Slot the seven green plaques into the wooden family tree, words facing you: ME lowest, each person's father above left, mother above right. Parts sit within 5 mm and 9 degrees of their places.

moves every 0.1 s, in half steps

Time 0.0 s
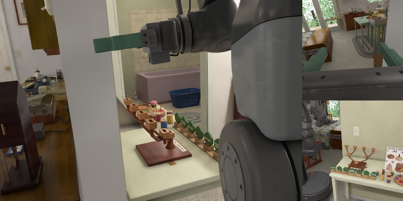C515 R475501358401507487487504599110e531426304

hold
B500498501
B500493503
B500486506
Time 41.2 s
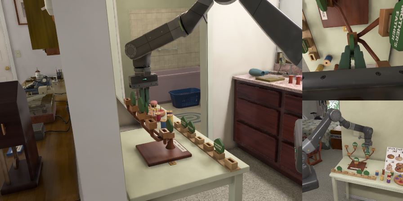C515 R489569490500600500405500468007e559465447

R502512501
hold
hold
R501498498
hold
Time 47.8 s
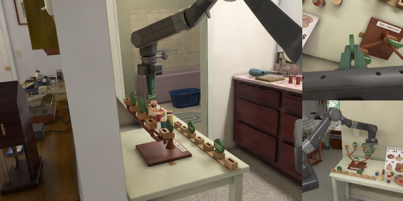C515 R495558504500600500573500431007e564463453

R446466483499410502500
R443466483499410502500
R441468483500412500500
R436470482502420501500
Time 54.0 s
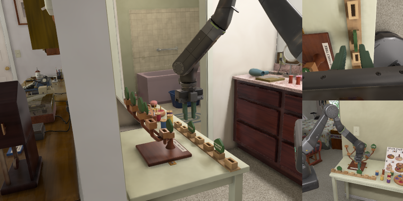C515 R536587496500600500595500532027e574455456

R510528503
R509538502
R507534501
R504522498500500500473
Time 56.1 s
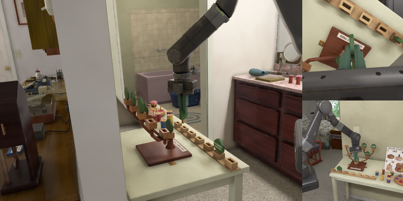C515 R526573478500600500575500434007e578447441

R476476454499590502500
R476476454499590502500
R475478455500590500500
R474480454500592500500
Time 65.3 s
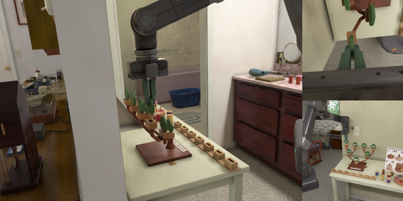C515 R495548424500600501595500532007e577445414

R498500499499496502500
hold
hold
R503504503
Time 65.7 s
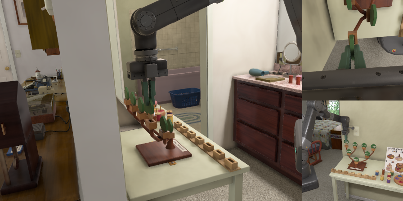C515 R495548424500600500595500532007e576445414

R503510503
R504516501500500497500
R504518501
R503518500
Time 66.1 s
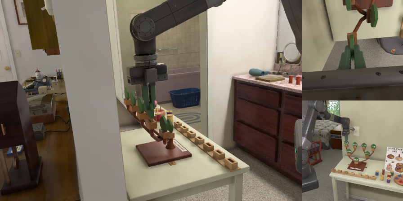C515 R495552424501600500595499532007e574446414

R503516500
R503510500
hold
hold
R502498501
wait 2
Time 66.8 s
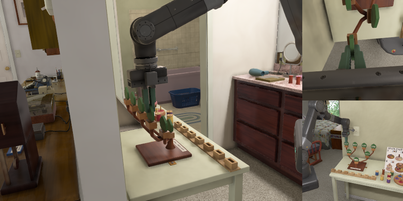C515 R495553424501600500595499532007e573447414

hold
R503498500500500500520
hold
hold
hold
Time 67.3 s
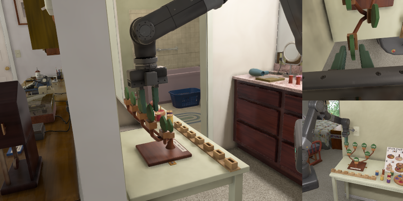C515 R495553424501600500595499532027e573447414

R504492501
R503480503
R506462502500500503500
R516444506
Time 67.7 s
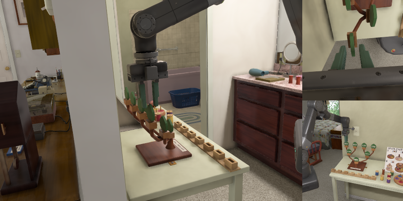C515 R496548425500600500595500532027e576446414

R535432511
R563434522
R588444530500500500540
R603460533498500499540
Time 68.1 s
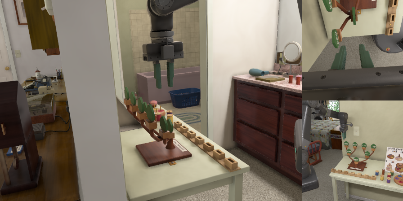C515 R510535430500600500595500532027e590437416

R603474533498500499540
R595486531501500498540
R577492524501500498530
R554496517
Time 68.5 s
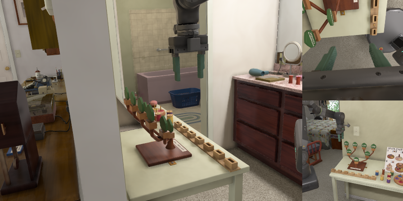C515 R527532435500600500595500532069e607430419

R531498510
hold
hold
hold
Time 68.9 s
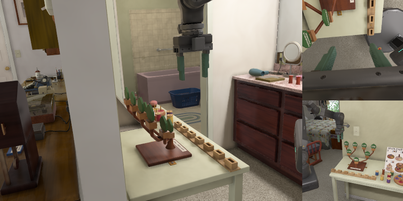C515 R531532436501600500595500532070e610430419

hold
hold
hold
hold
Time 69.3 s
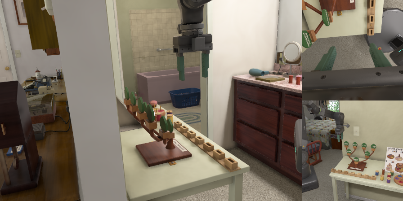C515 R531532436501600500595499532070e610430419

hold
hold
hold
hold
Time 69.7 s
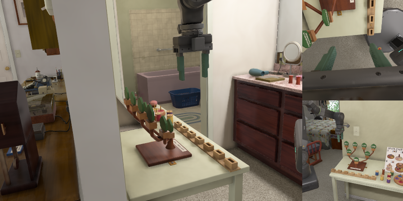C515 R531532436501600500595499532070e610430419

done
